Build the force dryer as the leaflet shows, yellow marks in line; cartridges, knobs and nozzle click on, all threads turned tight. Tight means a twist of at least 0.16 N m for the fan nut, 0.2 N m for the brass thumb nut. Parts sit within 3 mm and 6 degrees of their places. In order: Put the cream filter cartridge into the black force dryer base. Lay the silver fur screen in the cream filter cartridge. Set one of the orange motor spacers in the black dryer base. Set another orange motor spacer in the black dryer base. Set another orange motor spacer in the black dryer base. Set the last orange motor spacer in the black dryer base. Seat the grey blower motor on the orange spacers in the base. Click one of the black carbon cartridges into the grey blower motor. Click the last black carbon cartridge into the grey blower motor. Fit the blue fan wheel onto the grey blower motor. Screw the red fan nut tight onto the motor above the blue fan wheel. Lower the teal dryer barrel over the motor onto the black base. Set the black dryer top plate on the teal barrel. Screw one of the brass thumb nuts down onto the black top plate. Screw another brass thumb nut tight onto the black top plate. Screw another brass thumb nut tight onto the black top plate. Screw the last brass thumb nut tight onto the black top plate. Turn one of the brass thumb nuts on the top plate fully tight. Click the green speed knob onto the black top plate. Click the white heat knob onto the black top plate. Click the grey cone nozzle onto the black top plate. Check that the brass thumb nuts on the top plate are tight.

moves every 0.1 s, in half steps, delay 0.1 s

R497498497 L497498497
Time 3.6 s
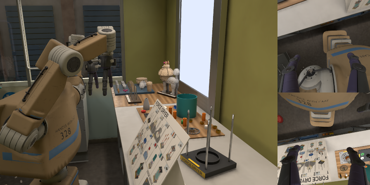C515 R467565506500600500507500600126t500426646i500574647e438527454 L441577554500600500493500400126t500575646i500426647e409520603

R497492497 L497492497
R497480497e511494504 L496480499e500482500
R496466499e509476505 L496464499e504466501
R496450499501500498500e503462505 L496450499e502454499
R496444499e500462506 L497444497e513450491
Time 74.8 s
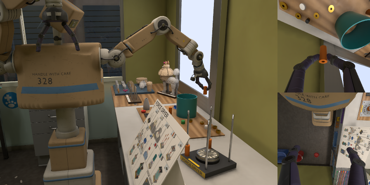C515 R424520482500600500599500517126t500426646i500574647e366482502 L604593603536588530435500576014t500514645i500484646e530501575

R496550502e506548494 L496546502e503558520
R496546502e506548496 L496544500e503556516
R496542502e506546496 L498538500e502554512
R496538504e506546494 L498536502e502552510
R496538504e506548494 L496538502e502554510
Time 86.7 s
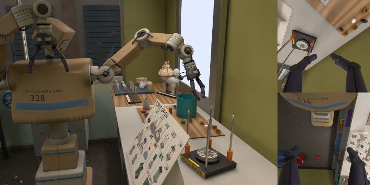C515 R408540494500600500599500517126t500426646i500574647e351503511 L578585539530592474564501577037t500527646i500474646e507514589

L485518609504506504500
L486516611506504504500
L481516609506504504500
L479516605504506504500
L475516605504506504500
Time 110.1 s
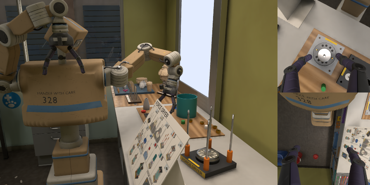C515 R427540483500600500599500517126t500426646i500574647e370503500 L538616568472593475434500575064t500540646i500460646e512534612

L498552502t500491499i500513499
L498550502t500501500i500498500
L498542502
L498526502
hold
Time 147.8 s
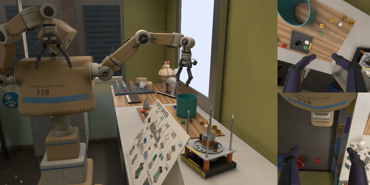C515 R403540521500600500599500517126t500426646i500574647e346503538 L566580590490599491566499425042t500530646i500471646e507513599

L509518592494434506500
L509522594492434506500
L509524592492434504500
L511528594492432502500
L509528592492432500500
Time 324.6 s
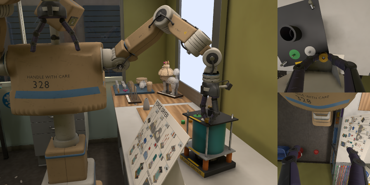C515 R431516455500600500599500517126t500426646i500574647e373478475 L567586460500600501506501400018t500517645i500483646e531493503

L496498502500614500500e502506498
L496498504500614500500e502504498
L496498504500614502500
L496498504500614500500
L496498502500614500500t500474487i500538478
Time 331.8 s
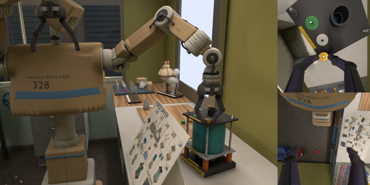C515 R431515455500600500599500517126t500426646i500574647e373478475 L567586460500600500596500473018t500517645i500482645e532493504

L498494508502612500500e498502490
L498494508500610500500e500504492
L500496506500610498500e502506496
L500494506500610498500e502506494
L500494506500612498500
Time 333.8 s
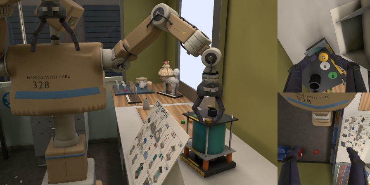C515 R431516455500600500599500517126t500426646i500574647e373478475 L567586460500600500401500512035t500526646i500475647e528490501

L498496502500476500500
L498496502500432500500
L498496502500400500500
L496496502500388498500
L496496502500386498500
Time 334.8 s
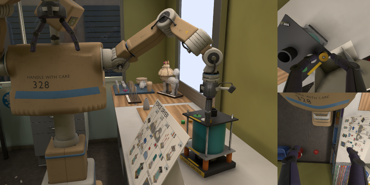C515 R431516455500600500599500517126t500426646i500574647e373478475 L567585460500600500485500401036t500527646i500474647e535497505

L496496502500388500500
L496498504500388500500
L496498504500388500500
L496496502500388500500
L498496502500386500500
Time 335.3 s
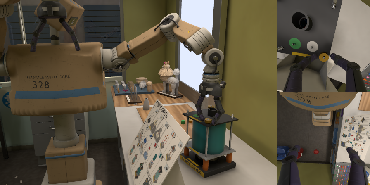C515 R431516455500600500599500517126t500426646i500574647e373478475 L567585460500600500576500435036t500527646i500474647e538501507

L496496502500388500500
L496498502500388500500e500506492
L496496502500388500500
L496496502500388500500e498500492
L498496504500386500500e498498492
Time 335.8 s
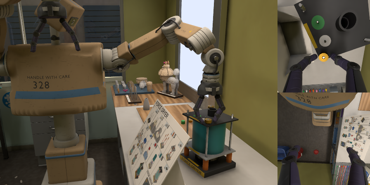C515 R431516455500600500599500517126t500426646i500574647e373478475 L567585460500600500595500531036t500527646i500474647e539503507

L498496502500388500500
L496496502500386500500e498502494
L496498504500388500500e496498494
L496496502500388500500
L496496502498388500500e502504496
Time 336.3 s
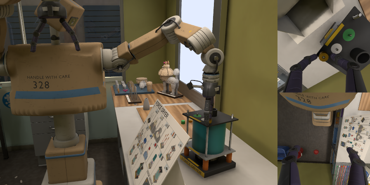C515 R431516455500600500599500517126t500426646i500574647e373478475 L567586460500600500524500597036t500527646i500474647e539502507

L498496504500386500500e498500496
L498496504500386500500t500494500i500505500e498498494
L496496502500388500500
L496496502500388500500t500494500i500505500
L496498502500388498500t500494500i500505500e504512496
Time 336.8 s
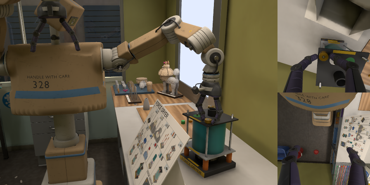C515 R431516455500600500599500517126t500426646i500574647e373478475 L567585460500600500430500571027t500522646i500478647e540503507

L496498502500410498500t500499500i500505500
L498496502500454500500i500505500
Lt500492497i500510496
Lt500477490i500529486
Lt500465481i500543472
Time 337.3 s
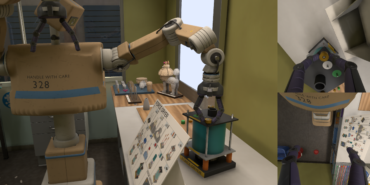C515 R431516455500600500599500517126t500426646i500574647e373478475 L568585460500600501404500527021t500520646i500482647e540504506

Lt500463478i500546467
L496496502498508498500
L496496502498546498500i500547467
L498494502500586500500
L498494502502608500500
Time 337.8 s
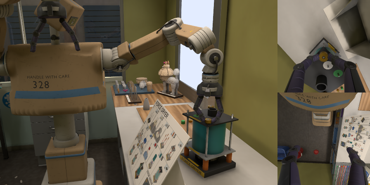C515 R431516456500600500599500517126t500426646i500574647e373478475 L567586460501600500412501547018t500517645i500483646e540503507

L498494502500614500500e484480490
L498494502500612500500
L498494502500614500500
L496494502500612500500
L496494502500614500500
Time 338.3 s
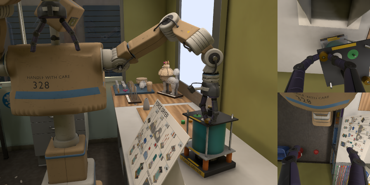C515 R431516455500600500599500517126t500426646i500574647e373479475 L567586460500600500494500600018t500517645i500483646e536498506

L496494502500614500500
L496494502500614500500
L496494502500612500500
L496496502500616500500
L496494502500612498500
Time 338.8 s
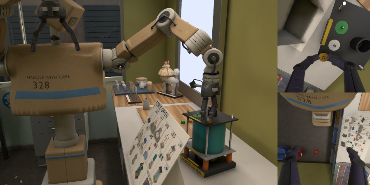C515 R431516455500600500599500517126t500426646i500574647e373478475 L567586460500600500583500557018t500517645i500483646e532494504

L496494502500612498500e494496490
L496496502500614500500
L496496504500614500500e502506494
L496494504500614500500e504506496
L496494504500616500500e504506496
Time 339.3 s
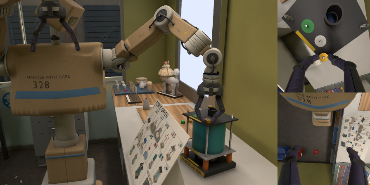C515 R431516455500600500599500517126t500426646i500574647e373478475 L567586460500600500591500459018t500517645i500483646e531493504

L496496504500612500500e500504494
L496494504500612498500e502506494
L496494504500612498500
L498496504500612500500e500504494
L498494504500612500500e504506496
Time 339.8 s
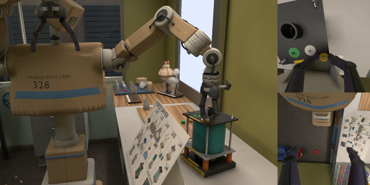C515 R431515455500600500599500517126t500426646i500574647e373478475 L567586460500600501513501401018t500517645i500483646e531492503

L498494504500614500500e504506496
L498496504500614500500e500504496
L498496504500614500500e500504498
L498494504500612500500
L498494502500614500500t500473486i500538477e492496490
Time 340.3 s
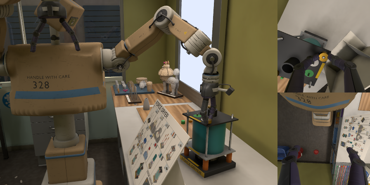C515 R431516455500600500599500517126t500426646i500574647e373478475 L567586460500600500422500438018t500517645i500483646e531492503

L498494502500612500500t500490497i500515495
L498494502500606500500t500501500i500499500
L498496502500570500500t500503500i500497500
Lt500504500i500495500
Lt500507500i500493500
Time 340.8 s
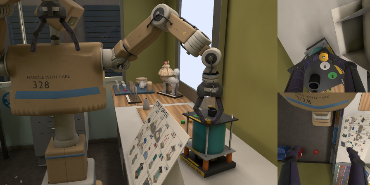C515 R431516455500600500599500517126t500426646i500574647e373478475 L567586460500600501401500514024t500520646i500480647e528490501

Lt500507500
Lt500504500i500496500
L496496502498496500500i500499500
L496496502498460500500
L496496502500418500500
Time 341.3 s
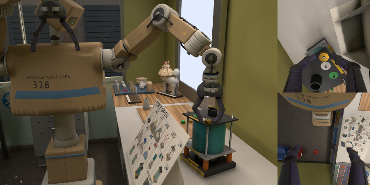C515 R431516455500600500599500517126t500426646i500574647e373478475 L567586460500600500401500511036t500527646i500474647e529491502

L498496504500394500500
L498496504500390500500
L496496502500390500500
L496496502500388500500
L496496502500390500500
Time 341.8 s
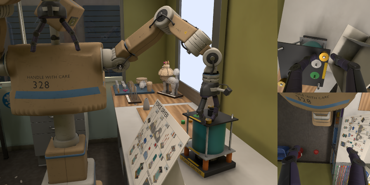C515 R431516455500600500599500517126t500426646i500574647e373478475 L567586460500600500433500426036t500527646i500474647e533494505

L496496502500388500500
L496498502502390500500e516526498
L496498502502392500500
L498496502500390500500
L498496502500388498500
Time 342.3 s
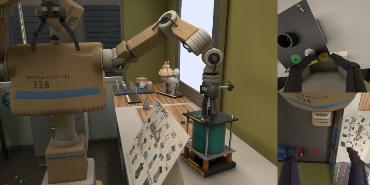C515 R431516455500600500599500517126t500426646i500574647e373478475 L567586460500600501527501404036t500527646i500474647e537499506

L496496502500390500500
L496496502500390500500
L496498504500390500500
L496498504500388500500
L496496502500388500500e500504492
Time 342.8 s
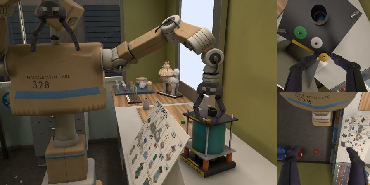C515 R431516455500600500599500517126t500426646i500574647e373478475 L567586460500600500595500470036t500527646i500474647e540503507

L498496502500390500500
L496496502500390500500e498500492
L496498504500390500500e498498494
L496496502500390500500
L498496502500388500500e498502494
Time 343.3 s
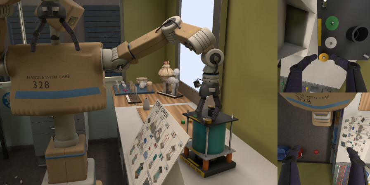C515 R431516455500600500599500517126t500426646i500574647e373478475 L567586460500600500576500564036t500527646i500474647e539503507

L498496502500390500500e496498494
L496496502500390500500
L496496502498388500500e500502498
L498498504500390500500t500495500i500505500
L496496504500388500500e498500494
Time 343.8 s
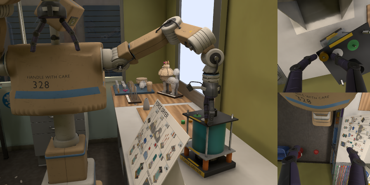C515 R431516455500600500599500517126t500426646i500574647e373478475 L567586460500600500488500599036t500527646i500474647e539503507

L496496502500388500500t500495500i500505500
L496496502500390498500t500495500i500505500e498500496
L498496504500396498500t500495500i500505500
L496496502500430500500t500495500i500505500
Lt500489495i500518493
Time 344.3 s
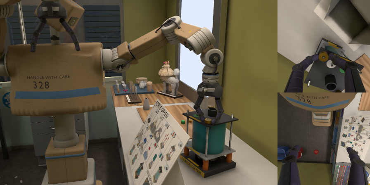C515 R431516455500600500599500517126t500426646i500574647e373478475 L567586460501600500412500547024t500520647i500480647e540503507

Lt500476488i500536481
Lt500465479i500549465
L496496502500504500500i500547466
L496494502500540500500t500466480i500547466
L496494502498582500500
